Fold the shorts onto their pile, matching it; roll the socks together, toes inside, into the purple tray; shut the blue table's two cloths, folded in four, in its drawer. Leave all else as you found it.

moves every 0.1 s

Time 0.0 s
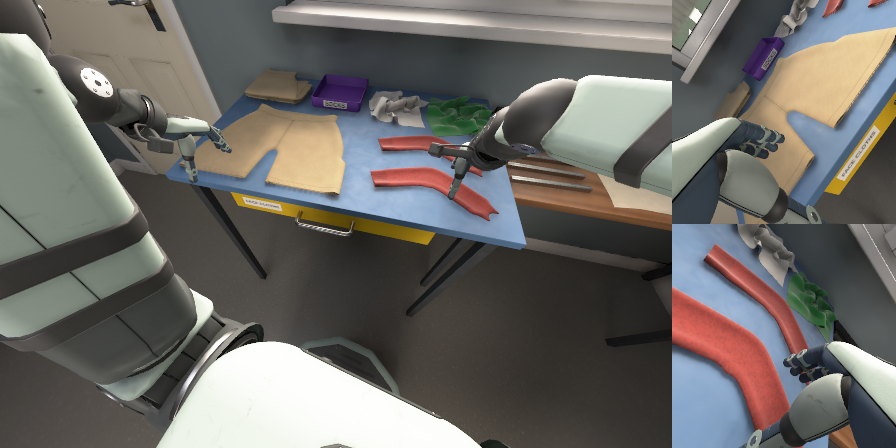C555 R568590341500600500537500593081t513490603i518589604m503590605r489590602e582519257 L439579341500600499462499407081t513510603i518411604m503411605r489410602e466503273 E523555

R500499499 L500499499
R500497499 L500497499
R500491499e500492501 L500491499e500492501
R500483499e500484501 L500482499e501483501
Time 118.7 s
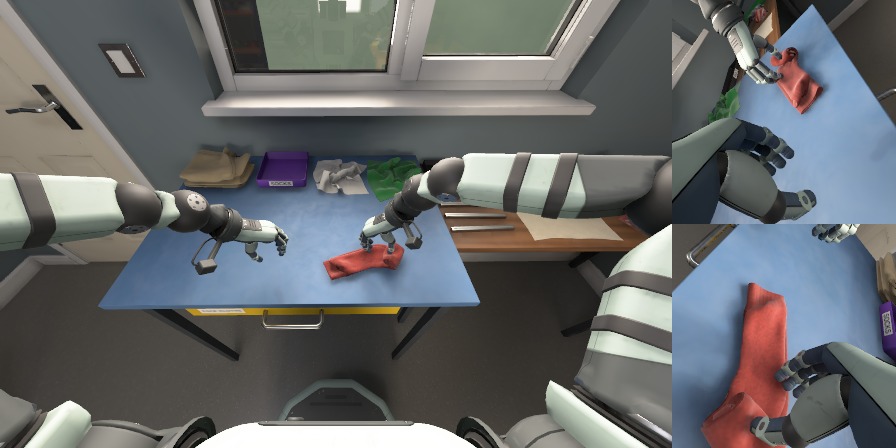C549 R530620333523597491409524533040t512513605i518565605m503565605r490566602e589537289 L465612322500600500410500457036t513485604i518436605m503437605r489436602e410522265 E500549

R503493497502499503500
R506488496503499507500
R507485496503500508500
R507485497503500508500
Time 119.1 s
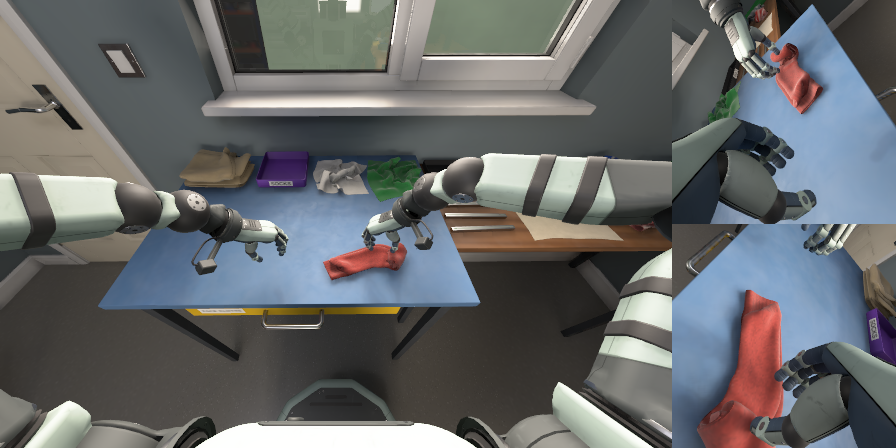C549 R531616332515599494407516533040t512513605i518565605m503565605r490566602e595538285 L465612322500600500410500457036t513485604i518436605m503437605r489436602e410522265 E500549

R506485497503500508500
R506486497503500508500
R504491497502500505500
hold
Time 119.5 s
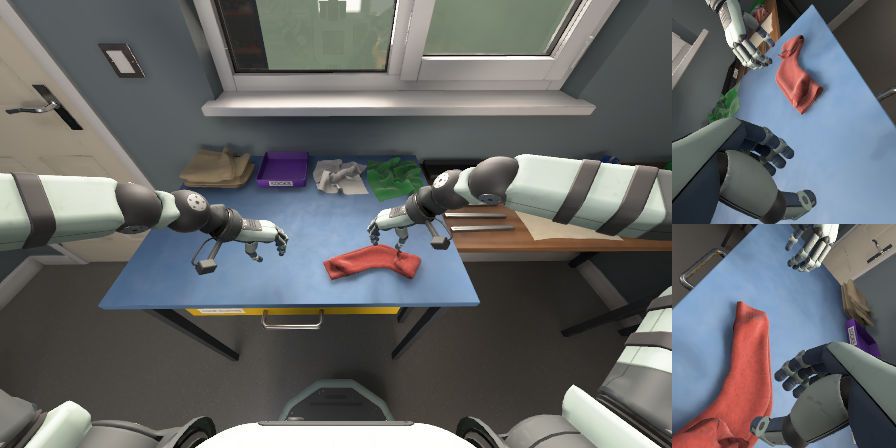C549 R533611331505600498406506534040t512513605i518565605m503565605r490566602e602539280 L465612322500600500410500457036t513485604i518436605m503437605r489436602e409522265 E500549

R500499499
hold
hold
hold
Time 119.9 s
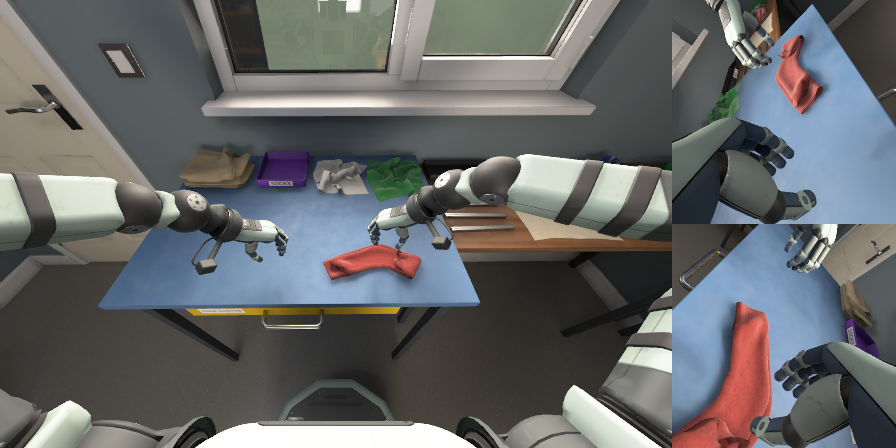C549 R533611331505600498406505534040t512513605i518565605m503565605r490566602e603539279 L465612322500600500410500457036t513485604i518436605m503437605r489436602e410522265 E500549

R506499496500500501500t500504500i500497500m500497500r500496500
R512500493501501502500t500503500i500499500m500499500r500495500
R518500490502503503500t501508499i500496500m500498500e521512485
R521501488502504504500t500502500m500498500
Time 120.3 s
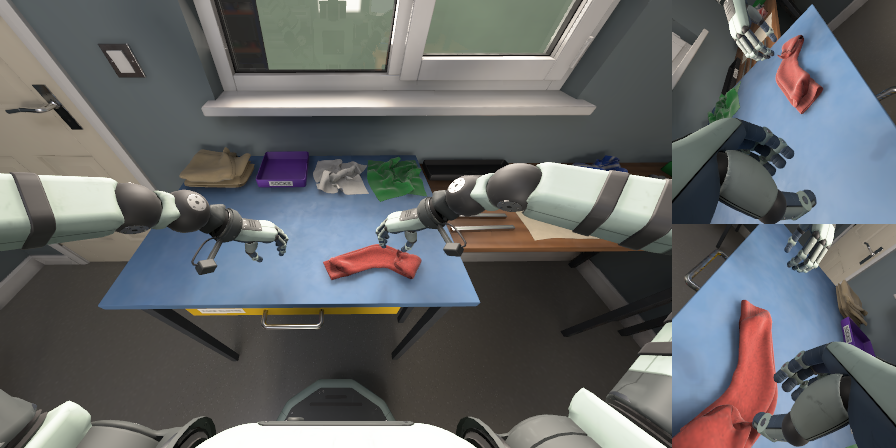C549 R539611329502600500407502536032t513518604i518562605m504563605r490562602e608541275 L465612322500600500410500457036t513485604i518436605m503437605r489436602e410522265 E500549

R521502488502504505500t500503500
R519503489501503505500t500508498i500495499m500497499
R517504491501503504500t500499500i499500500m500499500
R514504492502504504500i500501500
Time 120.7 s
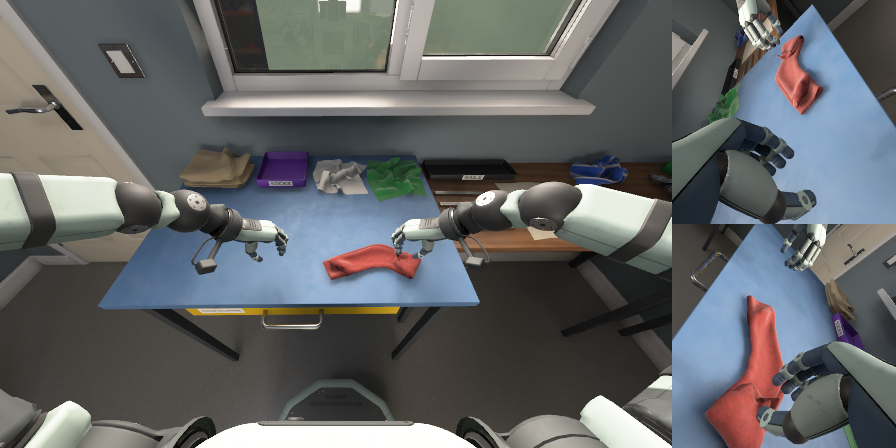C549 R546613325495600502409495541027t513521604i517560605m504561605r490562602e617548267 L465612322500600500410500457036t513485604i518436605m503437605r489436602e409522265 E500549

R511505493502504504500
R509507494502503505500
R508510495504502508500
R506514495505501510500
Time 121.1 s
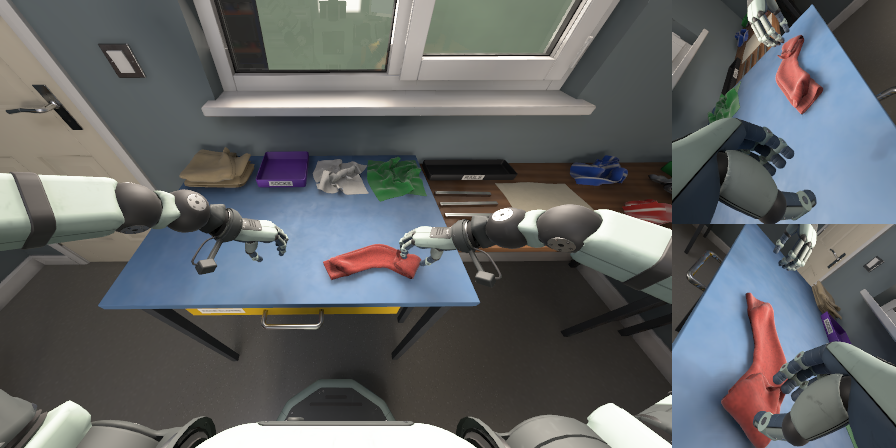C549 R550616323486599507412484544031t513518604i518561605m504561605r490562602e623556260 L465612322500600500410500457036t513485604i518436605m503437605r489436602e410522265 E500549

R504518496504501509500
R501519498503500506500
R500516499
R500511499501500501500
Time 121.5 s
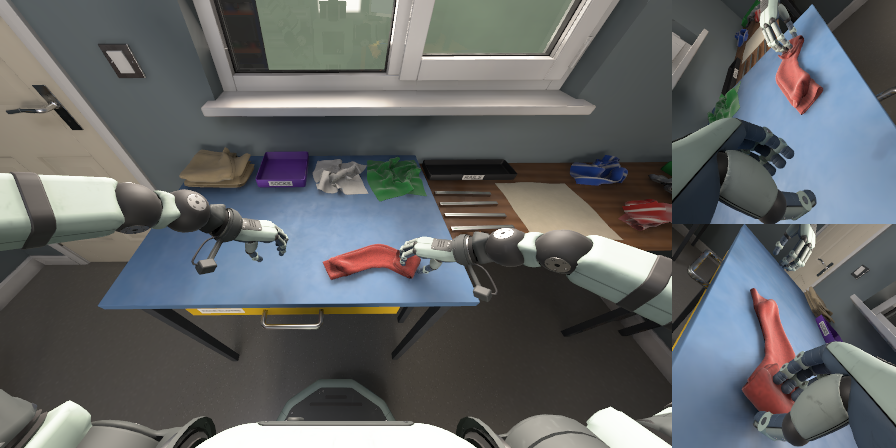C549 R550623323478597511413476544031t513518604i518561605m504561605r490562602e626563257 L465612322500600500410500457036t513485604i518436605m503437605r489436602e409522265 E500549

hold
hold
R499501499
Rt500501500i500499500m500499500r500498500
R499501500501500503500t500504500i500496500m500495500r500495500
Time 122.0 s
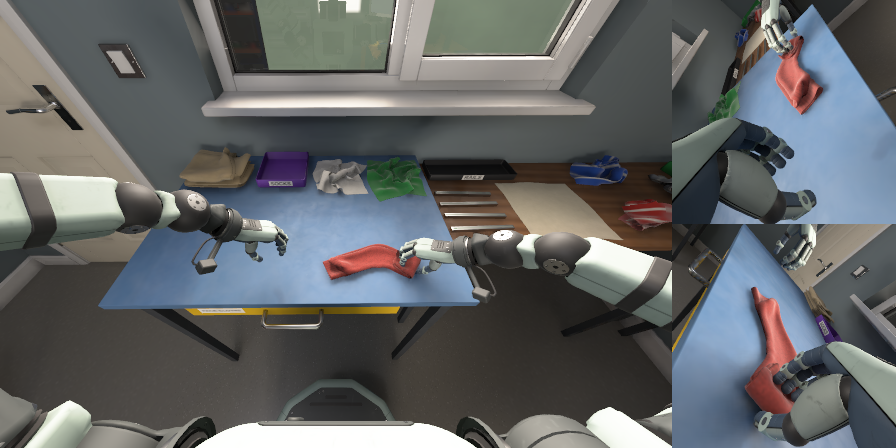C549 R550624323478597511413475544030t512518604i518560605m504561605r490560602e626564257 L465612322500600500410500457036t513485604i518436605m503437605r489436602e409522265 E500549

R498502500503500506500r500495500
R498502500504500508500t500504500i500496500m500495500r500495500
R498502500504500508500t500503500i500496500m500495500r500495500
R498502500504500508500t500503500i500496500m500495500r500495500
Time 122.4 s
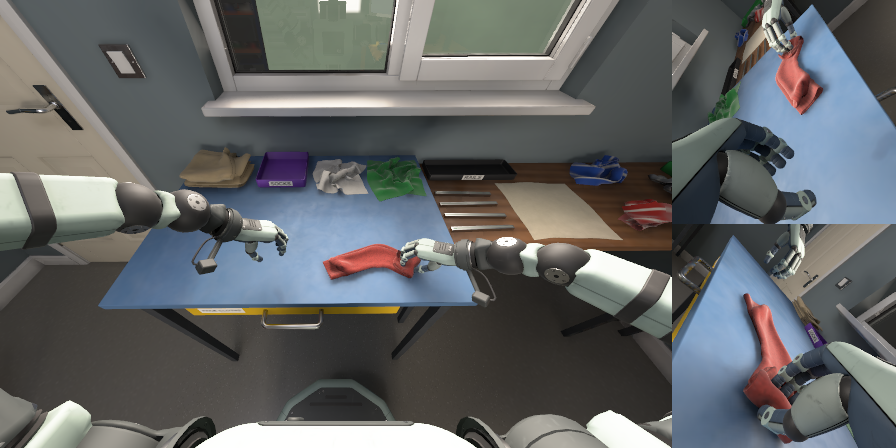C549 R549624324468593516417464542017t513525604i518555605m504554605r490554602e627567255 L465612322500600500410500457036t513485604i518436605m503437605r489436602e409522265 E500549

R497502500504500508500i500496500m500495500r500494500
R497502500504500508500t500501501i500496500m500495500r500494500
R497502500504500508500t500501501i500496500m500495500r500494500
R497503500504500508500t500502501i500495500m500495500r500494500
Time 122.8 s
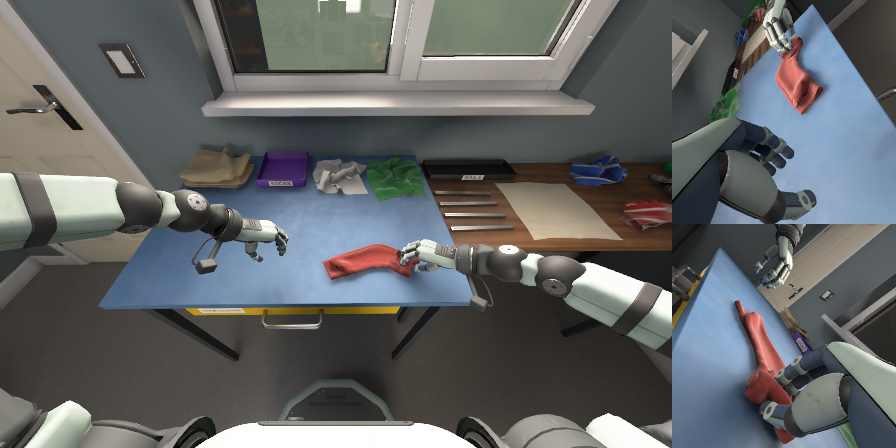C549 R548624324457588522421452539008t513529604i518551605m504549606r490547603e628571252 L465612322500600500410500457036t513485604i518436605m503437605r489436602e409522265 E500549

R498503500504500508500t500502501i500495500m500494500r500494500
R498503500504500508500t500503501i500495500m500494500r500494499
R497503500503500507500t499503500i500494499m500493499r500494499
R498503499502500505500t500499500i500493499m500492499
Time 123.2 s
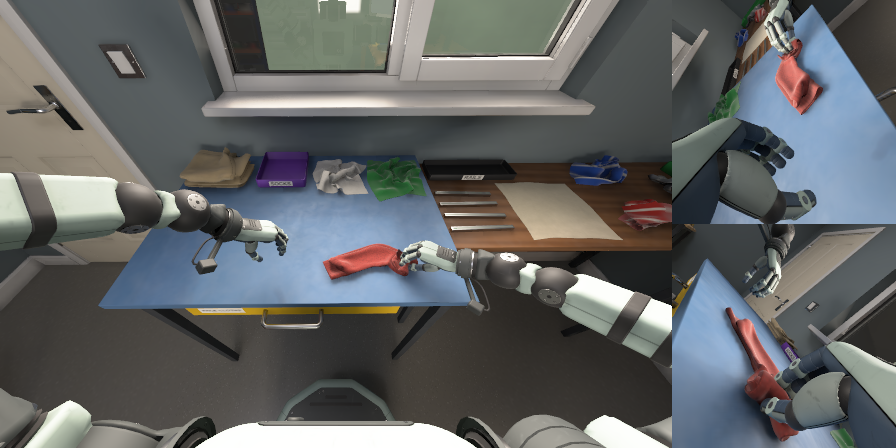C549 R547624325448582526427442536003t513531605i518548606m503545607r489540602e628573252 L465612322500600500410500457036t513485604i518436605m503437605r489436602e409522266 E500549

Ri499492499m500497499
R499503499t500505498i499495498m500496497
Rt500511497i499493497m501495497
Rt501517495i499490496m501493496
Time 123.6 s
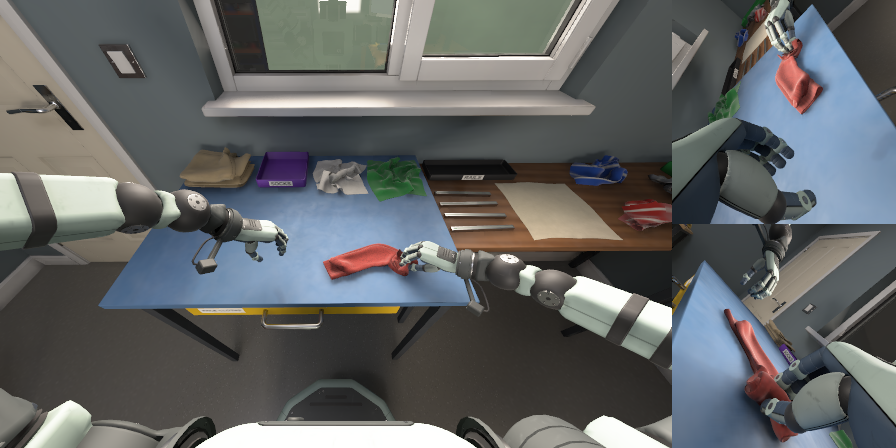C549 R547624325447581527428441536002t513531604i518547606m504545607r489539602e629574252 L465612322500600500410500457036t513485604i518436605m503437605r489436602e409522266 E500549

Ri499489496
Rt501516494m500492496
hold
R499502499499500499500
R502501499498500497500
R505499498497499494500
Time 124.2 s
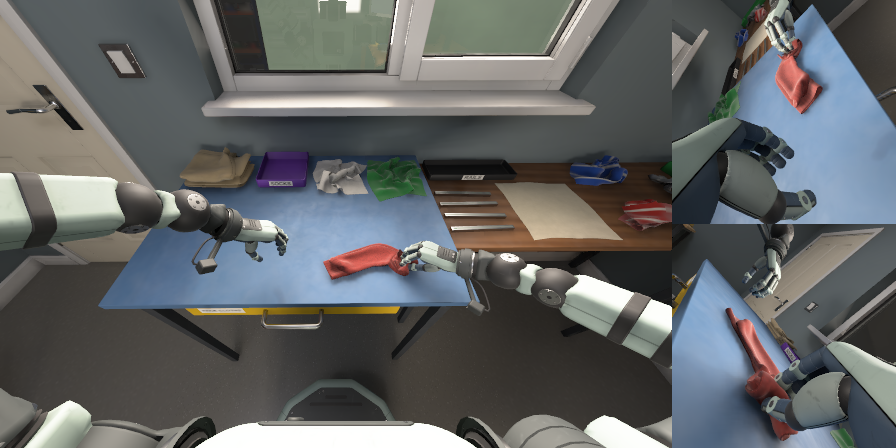C549 R548624325450583525426444537002t513532604i518548607m502545607r489539602e629573251 L465612322500600500410500457036t513485604i518436605m503437605r489436602e410522265 E500549

R507496498495499491500
R508493498493499488500
R505491499493499486500
R501491500493498486500
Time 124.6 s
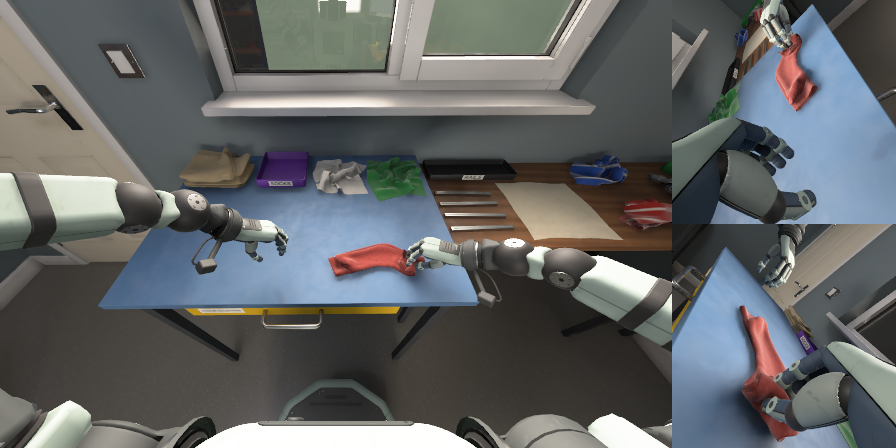C549 R551622324464592517417460540002t513531605i518547606m502545607r489539602e628570252 L465612322500600500410500457036t513485604i518436605m503437605r489436602e409522265 E500549

R498491500494498486500
R497491501494498486500
R496491501494498486500
R496491501494498486500
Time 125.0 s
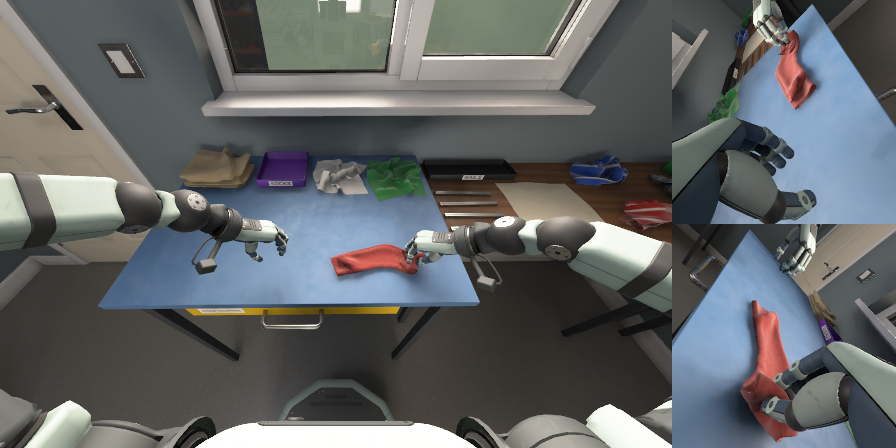C549 R550619324483598507410481540002t513531605i518547606m502544607r489539602e624560259 L465612322500600500410500457036t513485604i518436605m503437605r489436602e409522265 E500549

R495492501494498486500
R495493501494498486500
R495494501494498486500e478474522
R495495502494498486500e477477522
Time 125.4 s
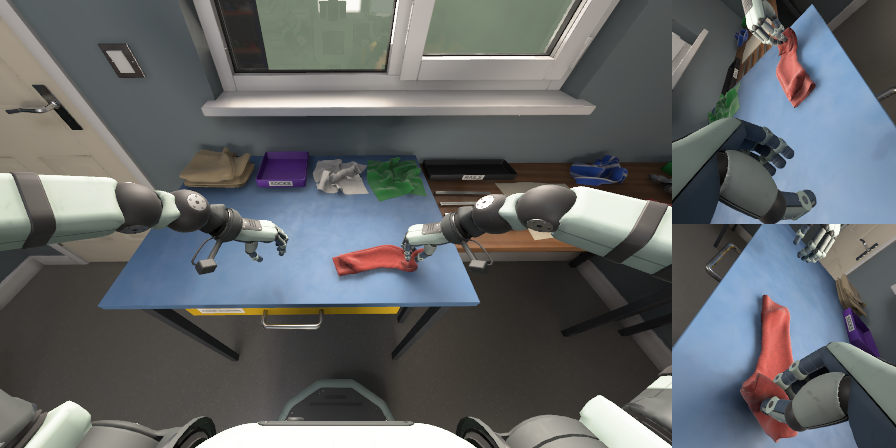C549 R549616325503600499407503538002t513531605i518547606m502544606r489539602e617548267 L465612322500600500410500457036t513485604i518436605m503437605r489436602e410522265 E500549

R495497502494498486500
R494497502495498486500
R493497502496497486500
R493497501495497486500
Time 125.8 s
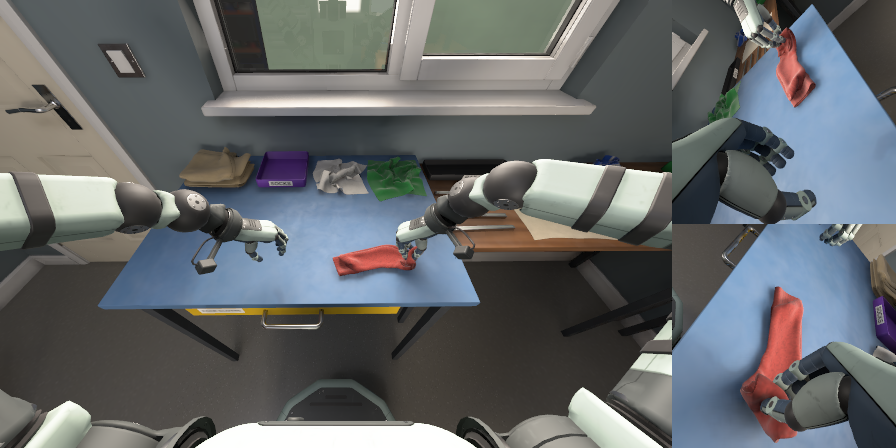C549 R547615326523597492409524533001t513531605i518546606m502544606r489539602e605539276 L465612322500600500410500457036t513485604i518436605m503437605r489436602e410522265 E500549

R492498502495497486500
R491499503495497486500
R491499503496497485500
R491499503496497485500
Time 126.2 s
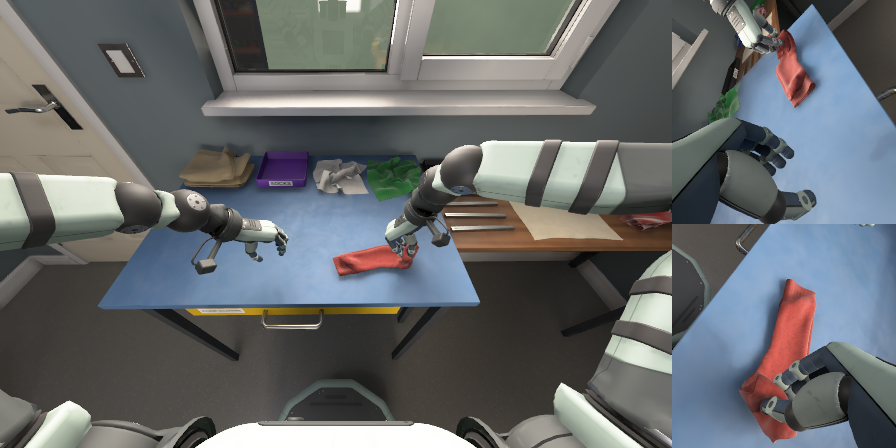C549 R544615327543589487415545527001t513531605i518546606m503544606r489538602e590531283 L465612322500600500410500457036t513485604i518436605m503437605r489436602e410522265 E500549

R490500503495497486500
R490500503495497486500
R489501504496496486500
R487503504497495486500
